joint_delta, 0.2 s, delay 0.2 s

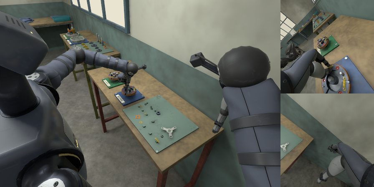R joints 100 60 -62 110 -101 99 -133, 505 -275 356, 0 0 -100, 100 0 0, 96, tips 15 -12 123, 21 106 124, 4 106 125, -13 107 122, -28 104 102. L joints 91 52 -106 89 58 -100 128, 556 427 67, 0 7 -100, -1 -100 -7, 0, tips 15 -37 124, 16 -55 126, 6 -45 65, -10 -42 58, -22 -41 52. Torso joints 699. Base. Camera 131 -389 672, 45 67 -60, 83 -56 0

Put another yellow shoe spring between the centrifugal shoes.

R500499500499500500500500 L502488495483503500449500t502492498i501509497m500500500r500501500l500500500 B500500500
